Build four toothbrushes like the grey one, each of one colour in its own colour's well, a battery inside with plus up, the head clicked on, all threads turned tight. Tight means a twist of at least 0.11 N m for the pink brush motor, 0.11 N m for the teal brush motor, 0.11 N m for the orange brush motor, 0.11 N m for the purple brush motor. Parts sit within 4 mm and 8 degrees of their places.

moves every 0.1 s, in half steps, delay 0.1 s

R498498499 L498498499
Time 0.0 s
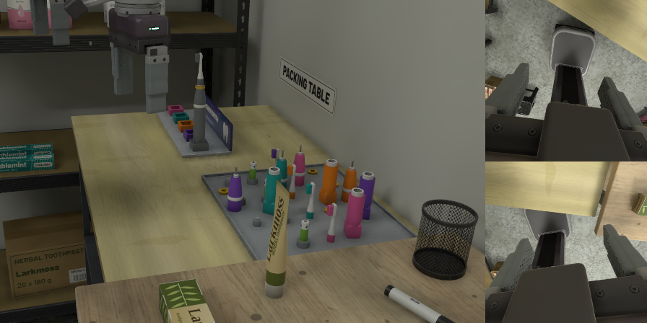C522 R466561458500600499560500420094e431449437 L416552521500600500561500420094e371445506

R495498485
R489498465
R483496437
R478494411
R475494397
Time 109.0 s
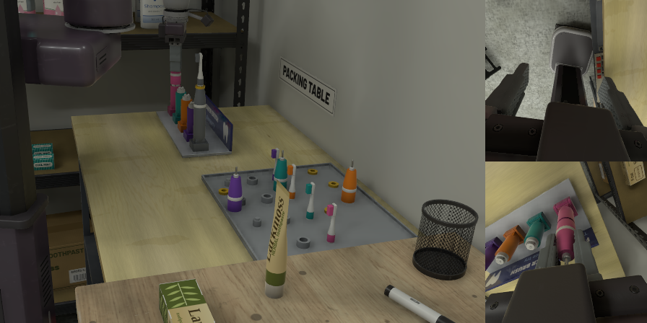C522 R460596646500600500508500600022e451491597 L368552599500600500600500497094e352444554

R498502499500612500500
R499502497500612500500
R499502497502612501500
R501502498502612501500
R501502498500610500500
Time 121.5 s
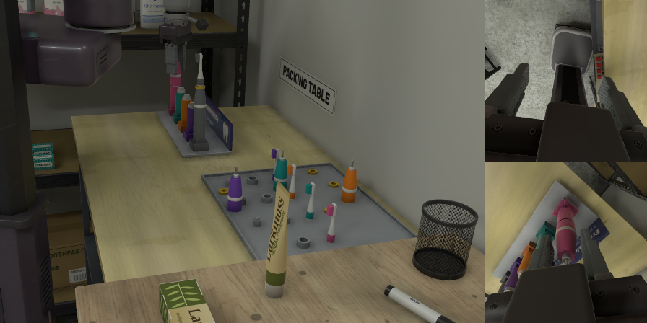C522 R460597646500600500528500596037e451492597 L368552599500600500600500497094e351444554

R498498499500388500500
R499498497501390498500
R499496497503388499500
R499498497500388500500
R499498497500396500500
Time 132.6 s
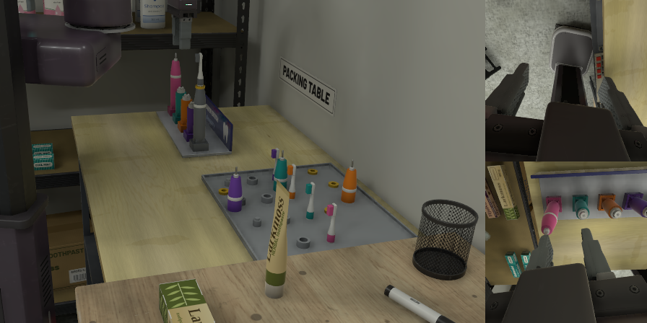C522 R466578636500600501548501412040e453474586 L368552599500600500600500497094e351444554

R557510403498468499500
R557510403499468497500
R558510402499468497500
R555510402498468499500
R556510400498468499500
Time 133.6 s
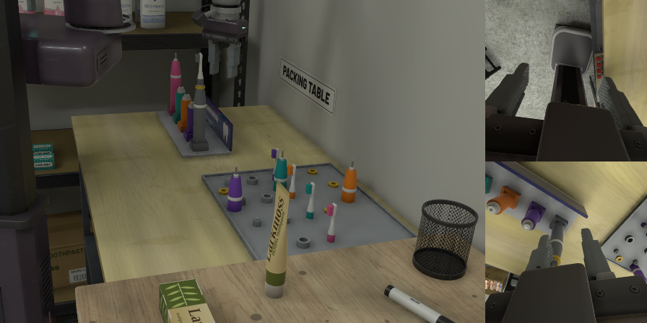C522 R496584586500600500589500454040e472466562 L368552599500600500600500497094e352445554

R556510400498466499500
R554510399497468498500
R553510401497468498500
R555510402498468499500
R556510400499468497500
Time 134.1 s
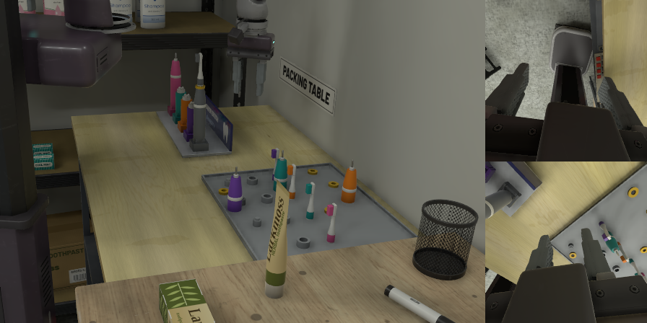C522 R511587561499600500599501483040e483467548 L368552599500600500600500497094e352445554

R555510402498468496500
R555512402497466498500
R548526412498466499500
R537550431498466499500
R524560454497470498500
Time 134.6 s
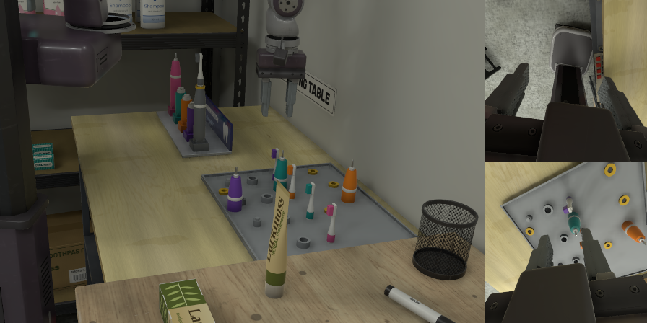C522 R525591537499600501599501513040e493473533 L368552599500600500600500497094e352445554

R509558478498478496500
R499540494499488497500
R496518500
hold
R498498499
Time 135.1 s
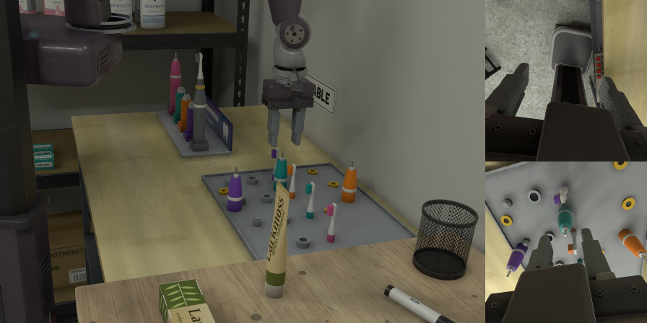C522 R529603531500600500596500530040e499483529 L368552599500600500600500497094e351444554

hold
hold
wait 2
R499498502
hold
hold
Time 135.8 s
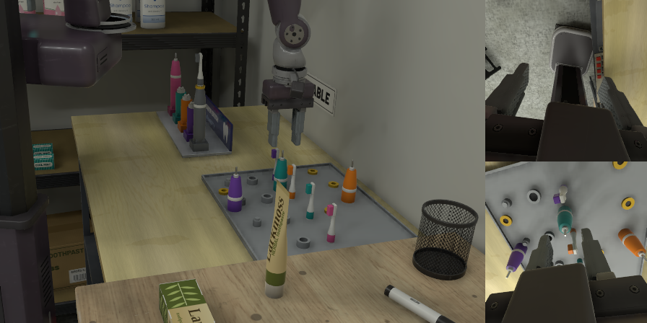C522 R529603531500600500596500529040e499483529 L368552599500600500600500497094e352444554

hold
R495520497
R493542496
R497560498
R498566499
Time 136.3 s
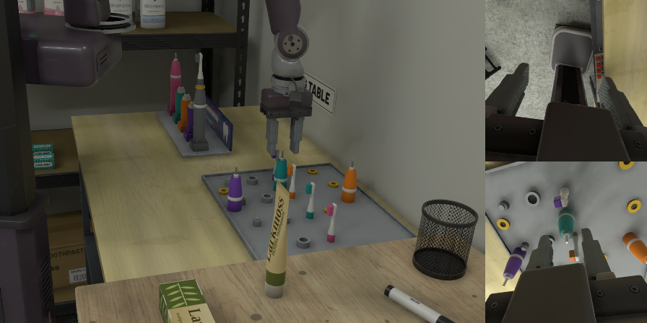C522 R528608531500600500596500530040e501487529 L368552599500600500600500497094e352445554

R497554501
R496532500
R498514499
R498502499
hold
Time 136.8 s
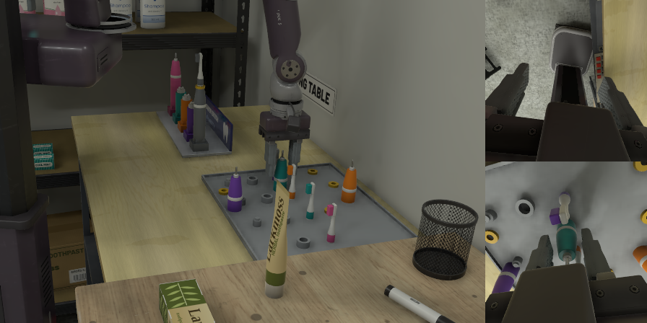C522 R528620531500600500596500530040e505497529 L368552599500600500600500497094e351444554

R497498501500500500460
hold
R498498499
hold
R498494499
R498472499498494499500
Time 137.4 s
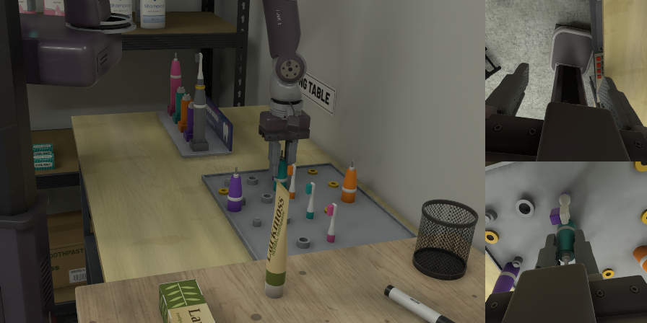C522 R528620531500600500596500530023e505497529 L368552599500600500600500497094e351444554

R494448501498488499500
R474434512500476500500
R449432524502468501500
R423450536500464500500
R403472545499464502500
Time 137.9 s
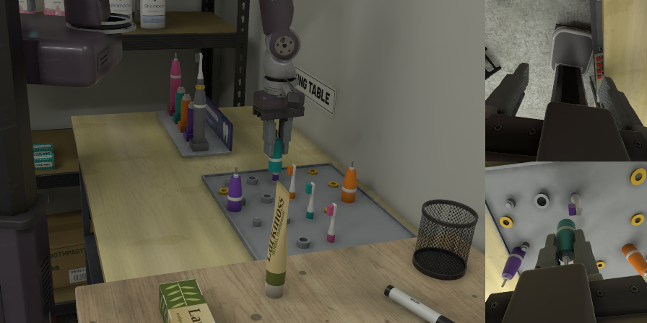C522 R523607533501600500590499544023e499485531 L368552599500600500600500497094e351444554

R398484549499466502500
R395486550501466503500
R395486550501466503500e443480545 Le500498500
R393484549502466501500e429482545
R392484550500464500500e417484542 Le499500497
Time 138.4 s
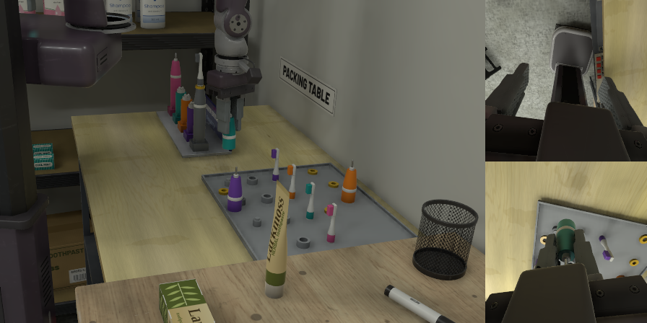C522 R497602546500600500571500570023e486476542 L368552599500600500600500497094e352444554

R392484550499464502500e412486541 Le500498500
R396484555499464502500e417486545
R404484562500462500500e420486548
R416484572500462500500e426486550
R431482582499462502500e432486554 Le501496506
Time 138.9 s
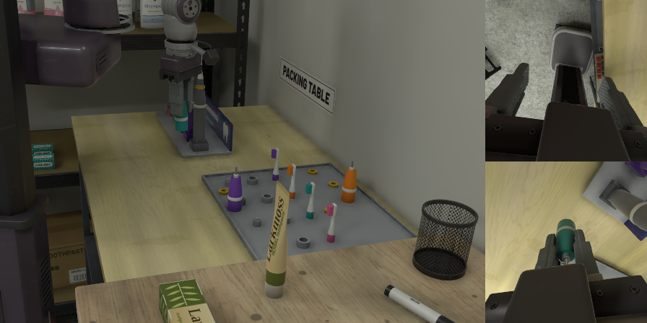C522 R472598558500600500547500588023e466471555 L368552599500600500600500497094e352444555

R448480593499460502500e446486556 Le501500503
R465478601500460500500e450490534
R481478609502462501500
R493480612503462499500
R505484612502462501500
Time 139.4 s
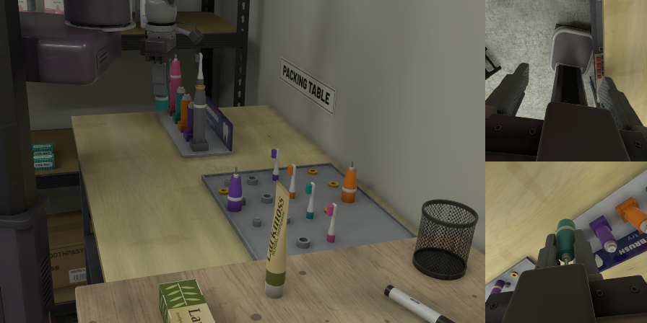C522 R458593584500600499510501600023e453469569 L368552599500600500600500497094e352444555

R515486614502464501500
R521486613502466501500
R522484611502466501500
R521486608503468499500
R520492600503470499500
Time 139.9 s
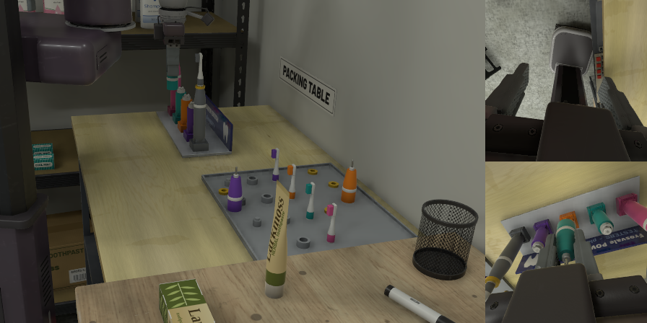C522 R462590614500600499476501597023e453473580 L368552599500600500600500497094e352444555

R514504568503476499500
R505514534503484499500
R501512510503492499500
hold
hold
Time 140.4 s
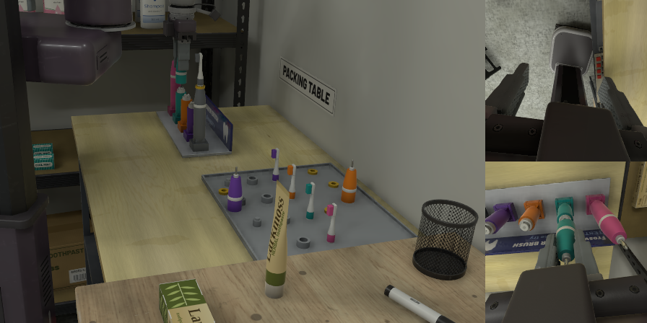C522 R465591630500600500458500591023e454480588 L368552599500600500600500497094e352444555

hold
hold
hold
R499502497
R498504496
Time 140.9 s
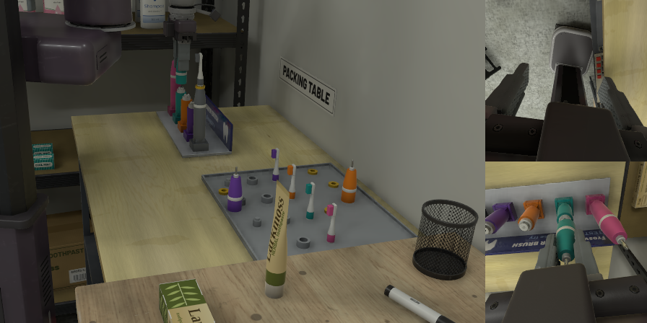C522 R466591630500600500458500591023e454480588 L368552599500600500600500497094e352444555

R498510496
R499516497
R499518497
R499518497
R499510497
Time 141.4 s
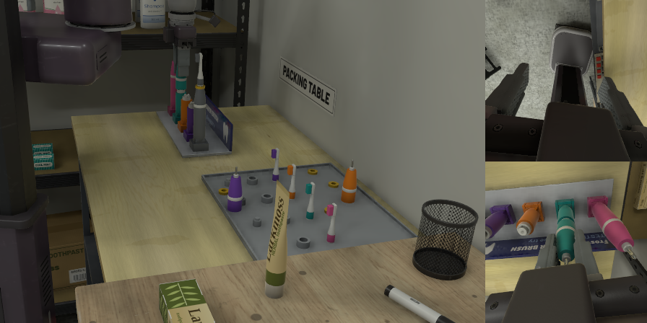C522 R465595630500600500459500591023e455483589 L368552599500600500600500497094e352444555

hold
hold
R498502499
R498502499500514500500
R498502499500552500500
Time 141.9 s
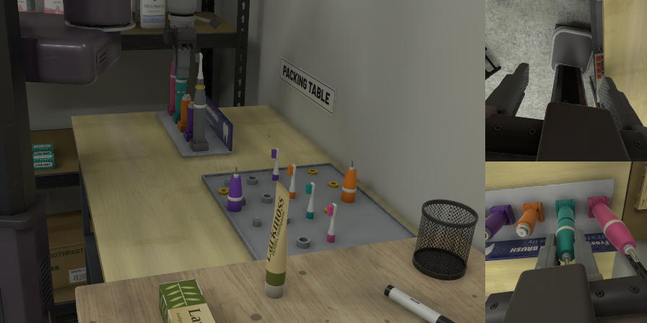C522 R466596630500600500460500591023e455484589 L368552599500600500600500497094e352444555

R498502499500590500500
R499502497502606501500
R499502497502608501500
R498502499500608500500
R498502499500608500500
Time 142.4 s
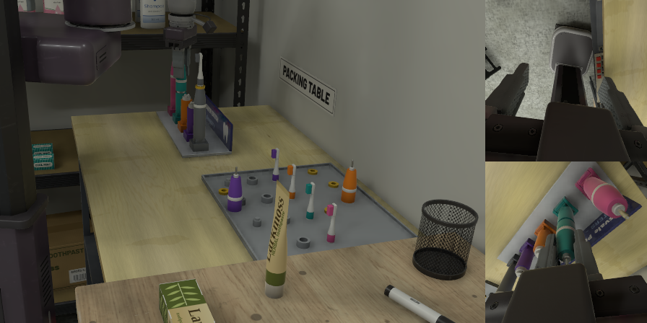C522 R466596630500600500541500591023e455484589 L368552599500600500600500497094e352444555

R499502497502610501500
R499502497502610501500
R499502497500608500500
R498502499500608500500
R498502499502608501500
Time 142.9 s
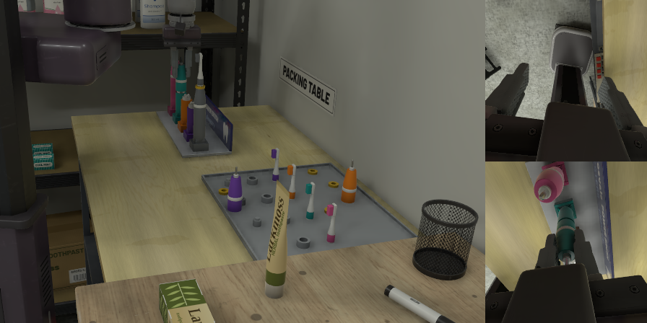C522 R465596630500600500599500515023e455484589 L368552599500600500600500497094e352444555

R499502497502608501500
R499502497501610503500
R499502497499610502500
R498502499499610502500
R498502499500608500500
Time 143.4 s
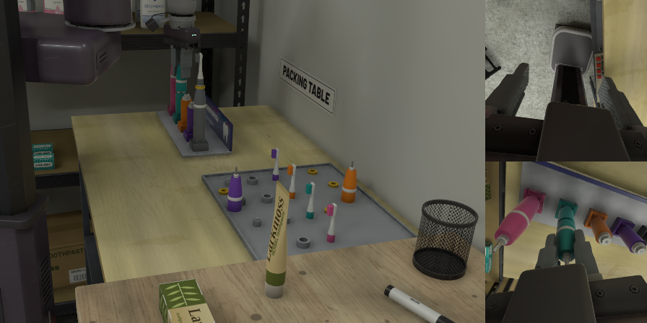C522 R466596630500600500573500432023e455484590 L368552599500600500600500497094e352444555

R499502497500608500500
R499502497502608501500
R499502497502608501500
R498502499502610501500
R498502499499610502500
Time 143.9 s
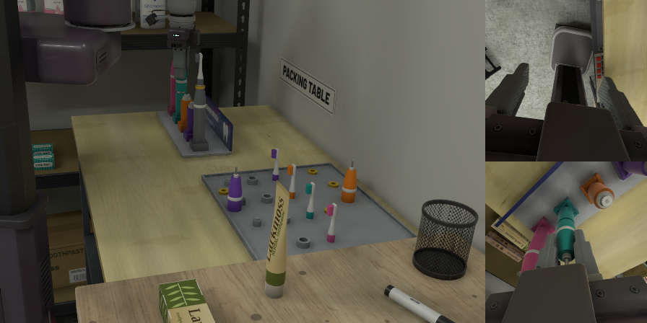C522 R466596630500600500473500404023e455484590 L368552599500600500600500497094e352444555

R498502499501608503500
R499502497502608501500
R499502497500608500500
R499502497500610500500
R499502497500596500500
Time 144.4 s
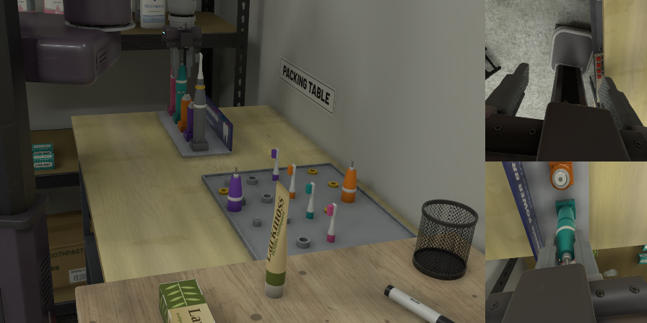C522 R466596630500600500405500470023e455484590 L368552599500600500600500497094e352444555

R499500497500556500500
hold
R498500499500504500500
hold
hold
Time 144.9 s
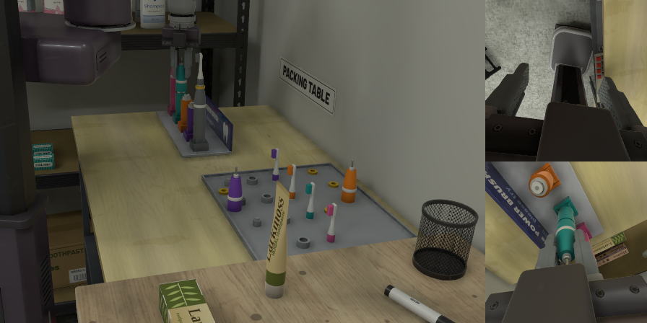C522 R466596630500600500400500505023e455484590 L368552599500600500600500497094e352444555

R499502497500500500515
hold
hold
hold
R498496496502486501500
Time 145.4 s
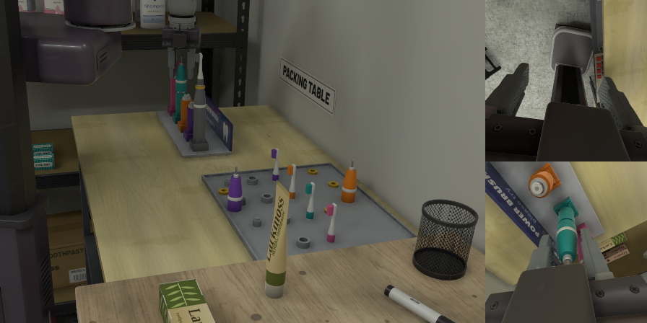C522 R466597630500600499400500505038e455484590 L368552599500600500600500497094e352444555

R497496498502444501500
R498498499501406498500
R500498500501390498500
R499498497500388500500
R499498497500388500500
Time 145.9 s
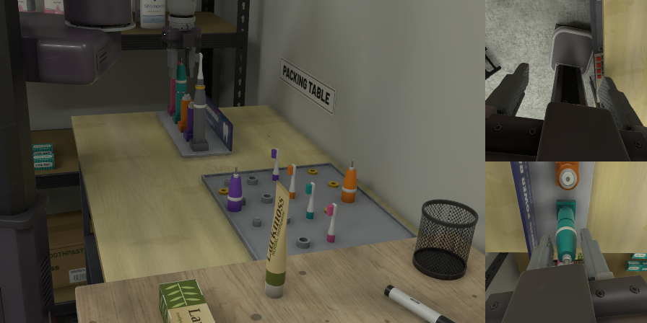C522 R465597630500600500420500440038e455484590 L368552599500600500600500497094e352444555

R499498497501388498500
R498498499501388498500
R498498499500388500500
R498498499500388500500
R499498497500388500500
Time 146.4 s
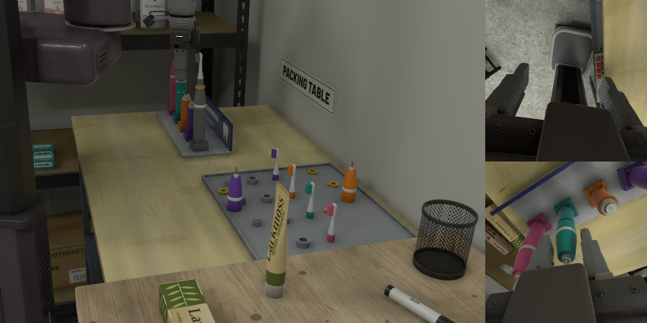C522 R465597630500600500512500401038e455484590 L368552599500600500600500497094e352444555

R499498497501388498500
R499498497501388498500
R498498499500388500500
R498498499500388500500
R499498497501388498500
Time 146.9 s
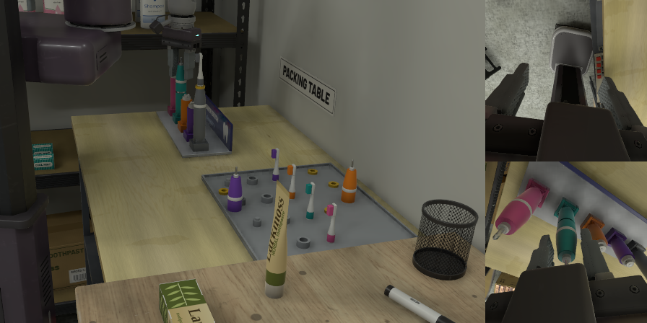C522 R465597630500600500592500460038e455484590 L368552599500600500600500497094e352444555

R499498497501388498500
R499498497501388498500
R498498499500388500500
R498498499500388500500
R499498497501388498500
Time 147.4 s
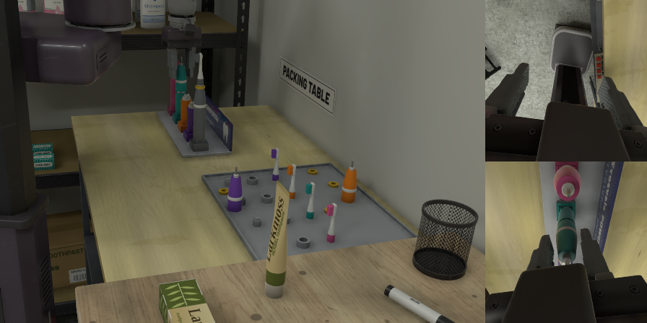C522 R465597630500600500581501559038e455484590 L368552599500600500600500497094e352444555

R499498497501388498500
R498498499501388498500
R498498499501388498500
R499498497501388498500
R499498497500388500500
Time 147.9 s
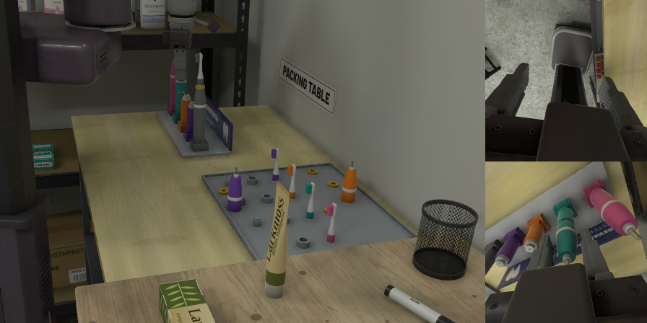C522 R465597630500600500490500599038e455484590 L368552599500600500600500497094e352444555

R499498497500388500500
R498498499501388498500
R498498499501402498500
R498498499500444500500
R499498497500482500500
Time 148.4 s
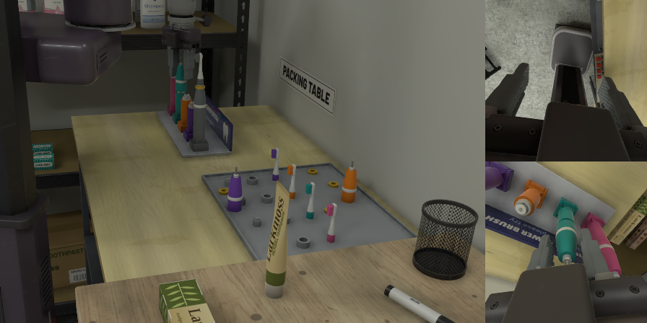C522 R465597630500600500413500549038e455484590 L368552599500600500600500497094e352444555

hold
R499498497500500500462
hold
hold
hold
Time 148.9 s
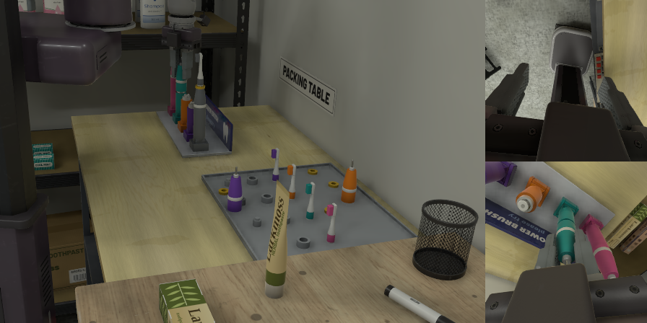C522 R466597630500600499411501546023e455484590 L368552599500600500600500497094e352444555

R498498499502514501500
R498498499502556501500
R498498499500594500500
R498498499500610500500
R498498499500612500500
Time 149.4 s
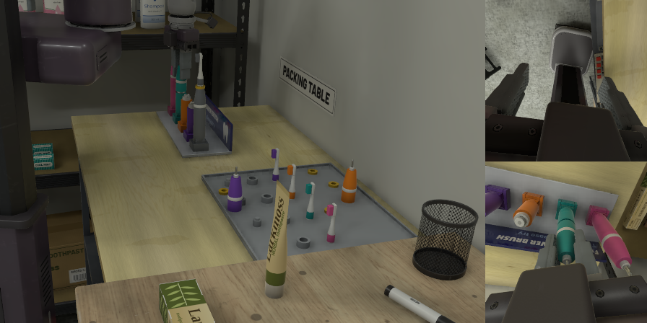C522 R465597629500600499443501582023e455484590 L368552599500600500600500497094e352444555

R500498500502612501500
R500498500502612501500
R498498499500612500500
R498498499500612500500
R498498499500612500500
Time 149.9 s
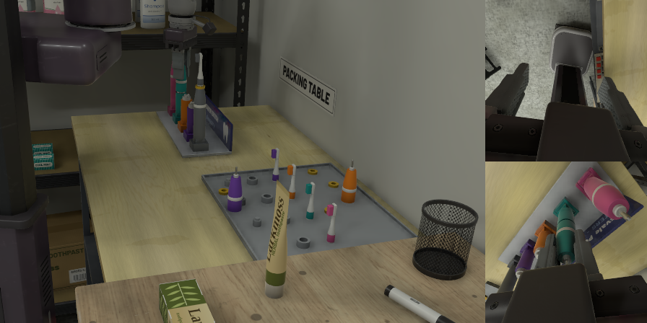C522 R465597630500600499533501594023e455484590 L368552599500600500600500497094e352444555

R498498499502612501500
R499498497502612501500
R501498498500612500500
R500498500500612500500
R498498499500612500500
